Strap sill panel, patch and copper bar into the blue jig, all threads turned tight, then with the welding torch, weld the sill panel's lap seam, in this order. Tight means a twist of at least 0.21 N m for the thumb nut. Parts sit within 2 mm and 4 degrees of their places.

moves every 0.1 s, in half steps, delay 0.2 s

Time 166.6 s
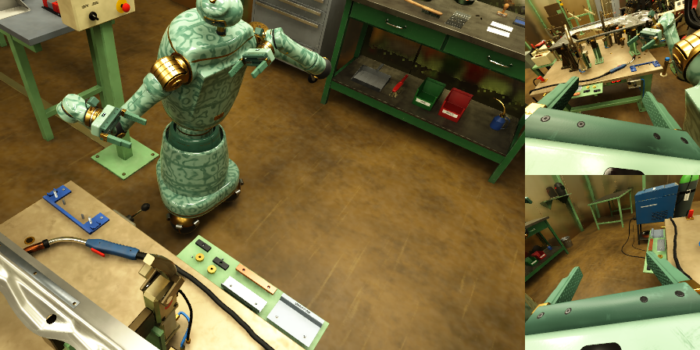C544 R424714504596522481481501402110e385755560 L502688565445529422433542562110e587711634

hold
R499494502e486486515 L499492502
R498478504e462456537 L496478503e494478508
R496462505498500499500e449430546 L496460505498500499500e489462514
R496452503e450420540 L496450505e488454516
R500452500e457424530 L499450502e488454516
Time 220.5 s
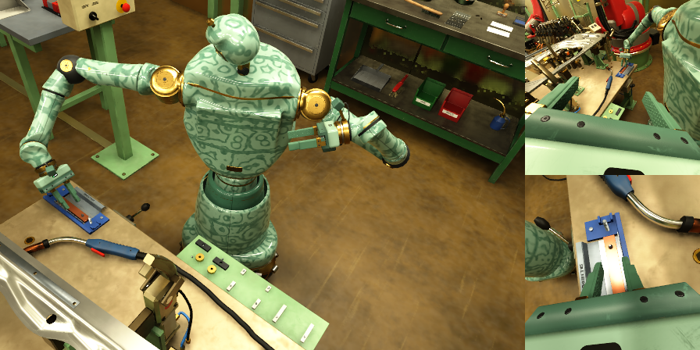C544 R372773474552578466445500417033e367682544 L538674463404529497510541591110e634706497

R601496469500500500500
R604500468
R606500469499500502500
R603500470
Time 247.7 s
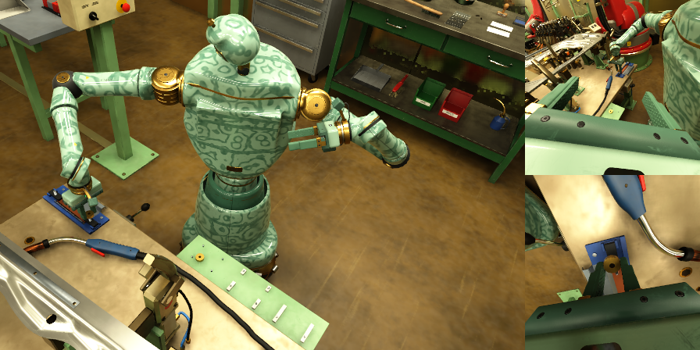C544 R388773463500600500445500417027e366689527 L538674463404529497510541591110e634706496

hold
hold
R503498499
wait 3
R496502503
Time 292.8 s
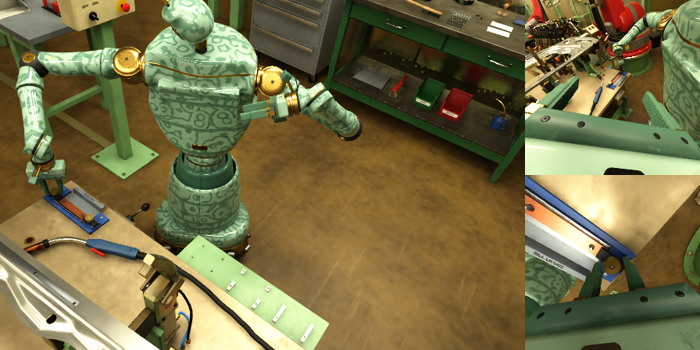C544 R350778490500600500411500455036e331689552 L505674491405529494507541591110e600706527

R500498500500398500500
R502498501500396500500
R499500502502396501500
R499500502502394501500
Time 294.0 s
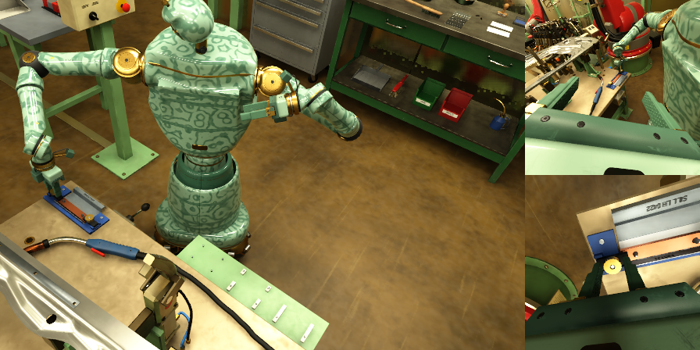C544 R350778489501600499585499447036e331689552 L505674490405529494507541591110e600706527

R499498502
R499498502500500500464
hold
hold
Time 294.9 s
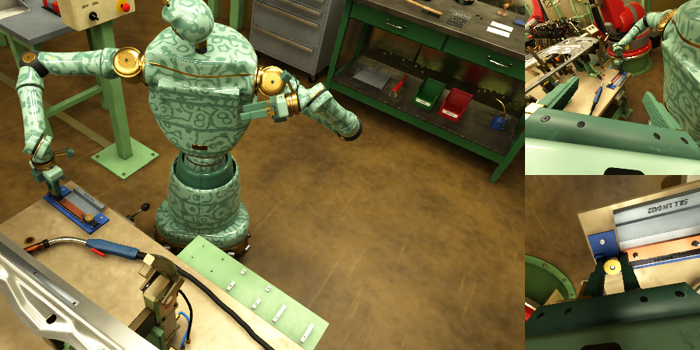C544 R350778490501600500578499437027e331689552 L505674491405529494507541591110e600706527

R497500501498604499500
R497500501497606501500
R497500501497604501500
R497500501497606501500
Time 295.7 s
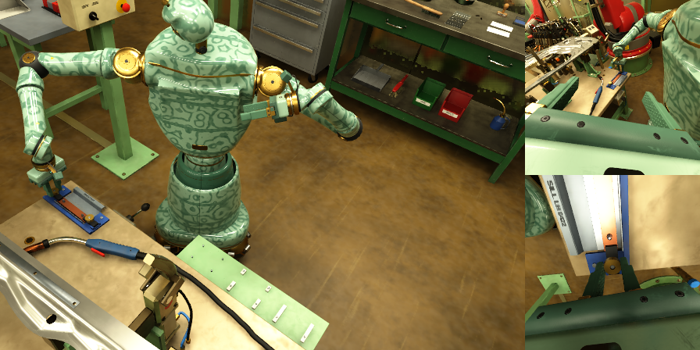C544 R350778490501600500439500420027e331689552 L505674490405529494507541591110e600706527

R499500502498604499500
R499500502500604500500
R499500502500604500500
R499500502498606499500
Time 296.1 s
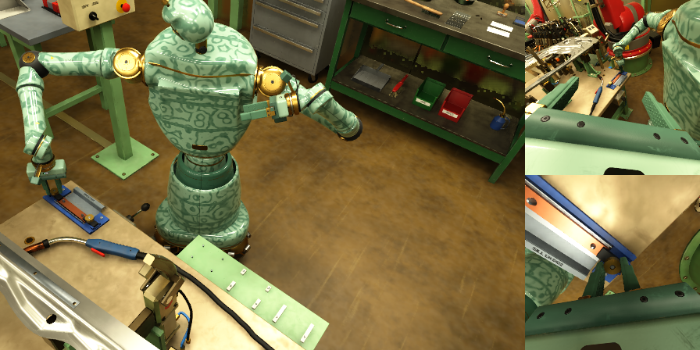C544 R350778490501600500400501495027e331690552 L505674490405529494507541591110e600706527

R499500502498606499500
R499500502500606500500
R499500502500604500500
R499500502498604499500
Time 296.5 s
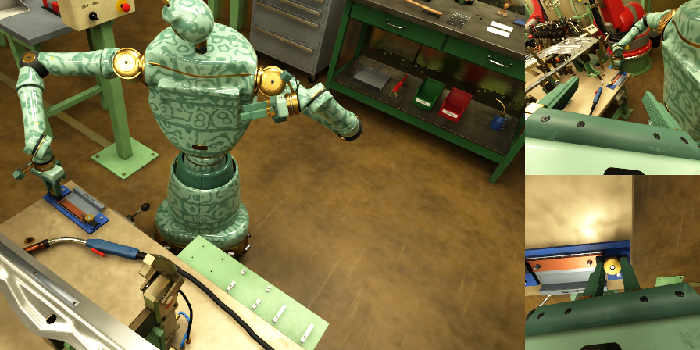C544 R350779490501600500419501559027e331690552 L505674490405529494507541591110e600706527

R499500502498606499500
R499498502498606499500
R499498502498604499500
R500498500498604499500
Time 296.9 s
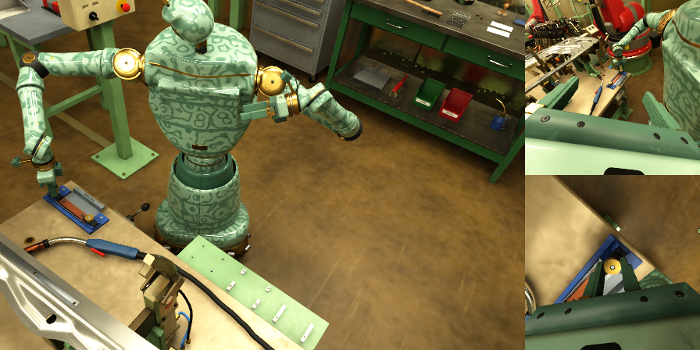C544 R350779490501600500484500599027e331690552 L505674490405529494507541591110e600706527

R500498500498604499500
R500500500498606499500
R500500500498604499500
R500500500497604501500
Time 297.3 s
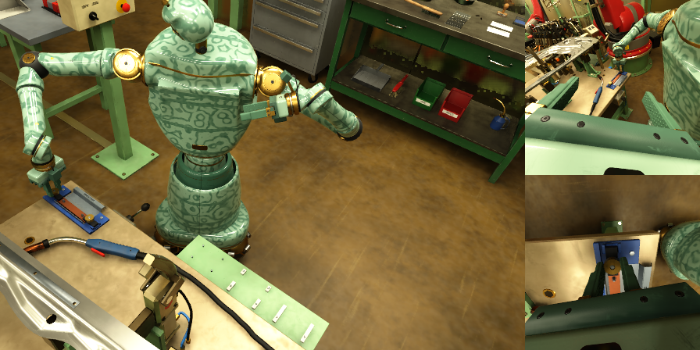C544 R350779490502600500565499576027e331690552 L505674491405529494507541591110e600706527

R500498500497582501500
R500498500500540500500
hold
R500498500500502500500
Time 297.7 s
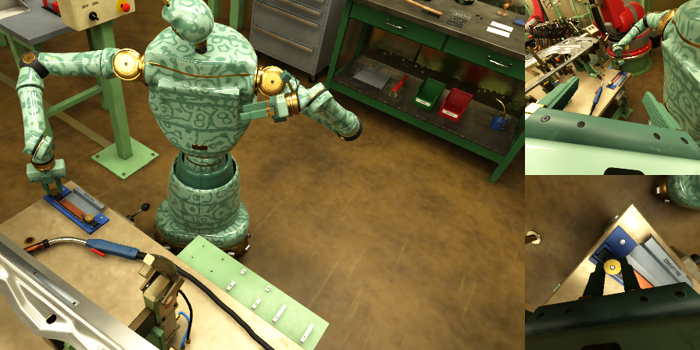C544 R350779490501600500596499530027e331690552 L505674490405529494507541591110e600706527

hold
hold
R500498500498500499510
R500498500498500499509
hold
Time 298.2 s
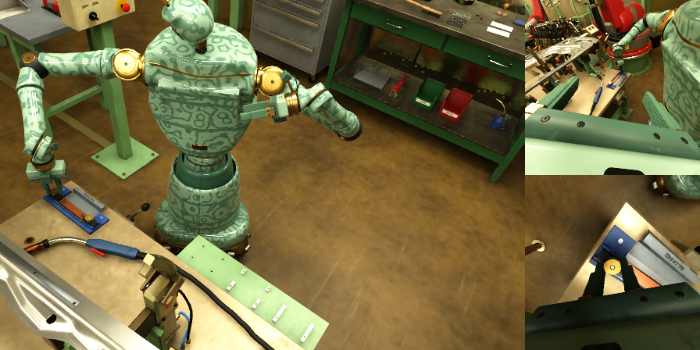C544 R350779490501600500596499529027e331690552 L505674491405529494507541591110e600706527

hold
hold
hold
hold
R499500502
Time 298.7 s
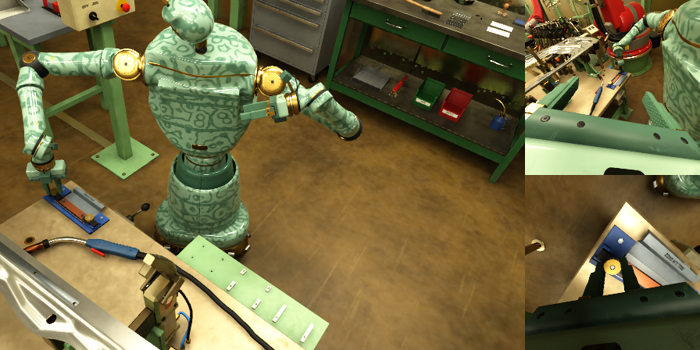C544 R350779490501600500596499529036e331690553 L505674491405529494507541591110e600706527

R499500502502476501500
R499500502502434501500
R500500500502406501500
R500500500502396501500
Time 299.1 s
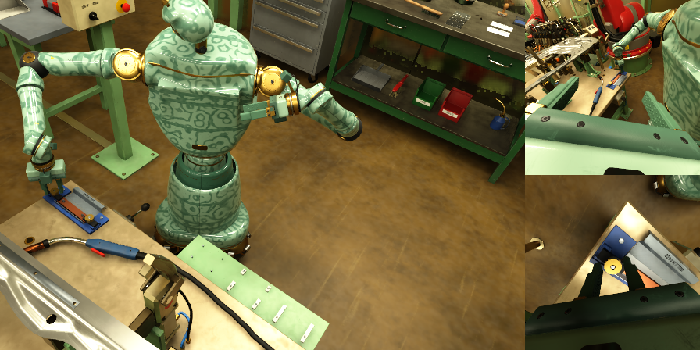C544 R350779490501600500591499541036e331690552 L505674491405529494507541591110e600706527

R502500501502396501500
R501498503502394501500
R499498502502396501500
R500498500502396501500
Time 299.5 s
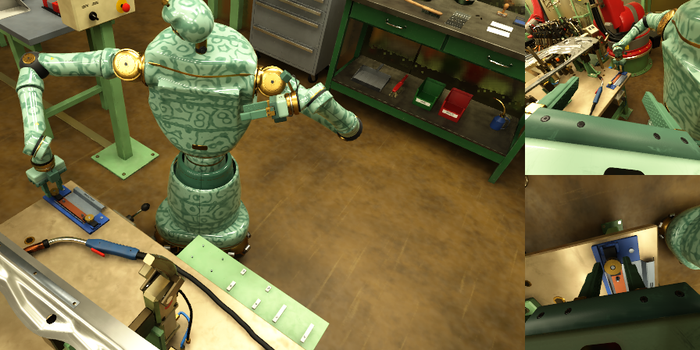C544 R350779490501600501529499596036e331690552 L505674490405529494507541591110e600706527

R500500500502396501500
R500500500502396501500
R500500500502394501500
R500498500502394501500
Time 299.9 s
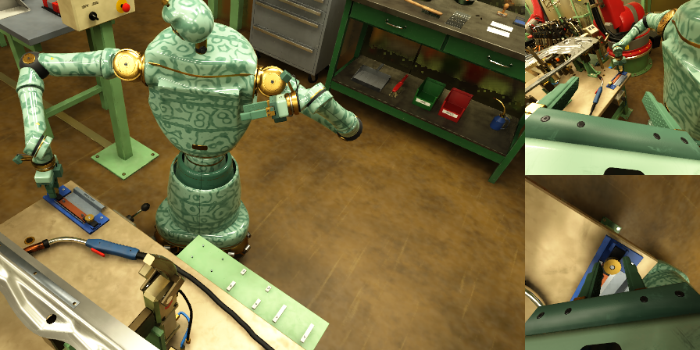C544 R350779490500600501463499593036e331690552 L505674490405529494507541591110e600706527

R500498500502396501500
R499498502502396501500
R499500502503396499500
R500500500503396499500
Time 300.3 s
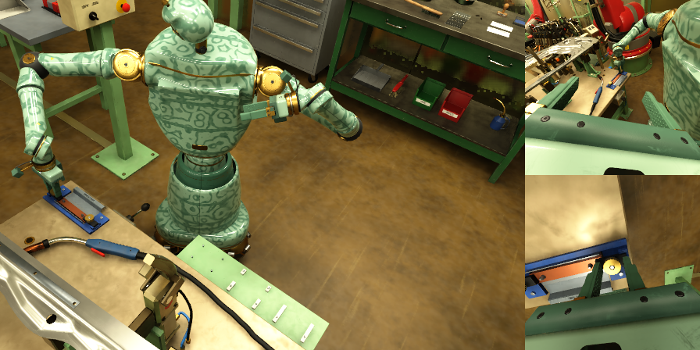C544 R350779490499600500408499540036e331690552 L505674491405529494507541591110e600706527

R500500500502394501500
R500498500502394501500
R500498500502396501500
R500500500502396501500
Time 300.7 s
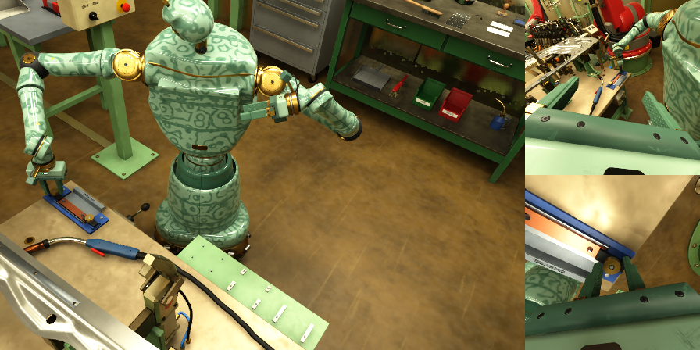C544 R350779490499600500407499464036e331690552 L505674490405529494507541591110e600706527

R502500501502398501500
R502498501502396501500
R500498500503394499500
R499500502503394499500
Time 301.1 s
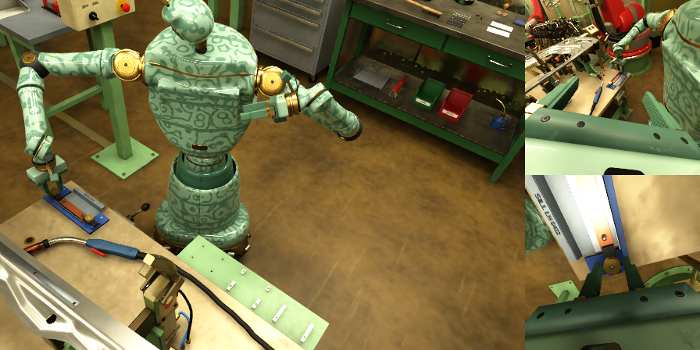C544 R350779490500600499458499409036e331690553 L505674490405529494507541591110e600706527

R499500502502396501500
R500498500502396501500
R500498500502396501500
R502500501502396501500
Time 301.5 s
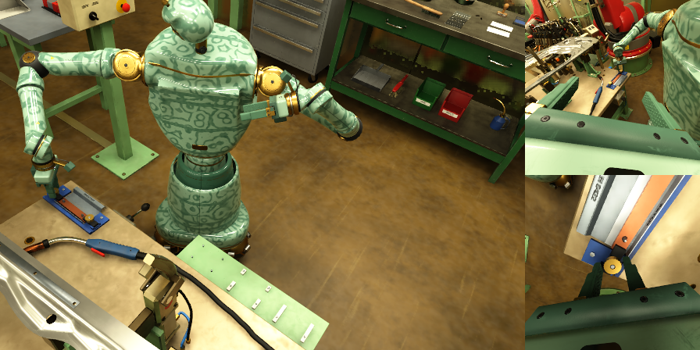C544 R350779490500600499543499410036e331690553 L505674491405529494507541591110e600706527

R501500503502416501500
R500498500502460501500
R500498500500490500500
hold
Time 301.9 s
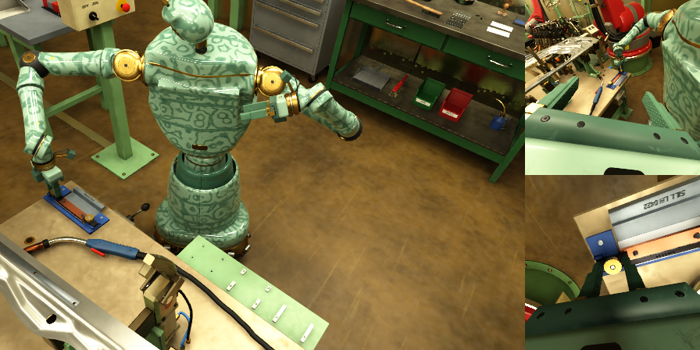C544 R350779490501600499584499446036e331690553 L505674491405529494507541591110e600706527

hold
hold
R500500500500500500464
hold
hold
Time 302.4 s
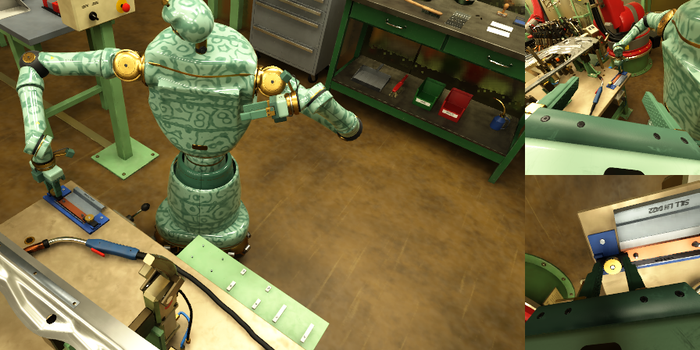C544 R350779490501600499585499447035e331690553 L505674490405529494507541591110e600706527

hold
R499500502500524500500
R499500502498564499500
R499500502498594499500
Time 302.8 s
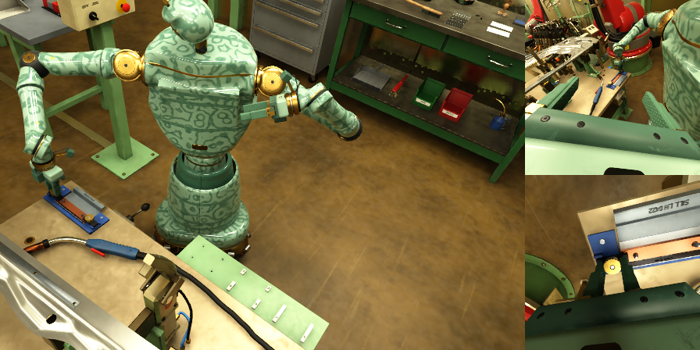C544 R350779490501600499577499436026e331690553 L505674490405529494507541591110e600706527

R497500501498604499500
R497500501498604499500
R499500502498606499500
R500500500498604499500
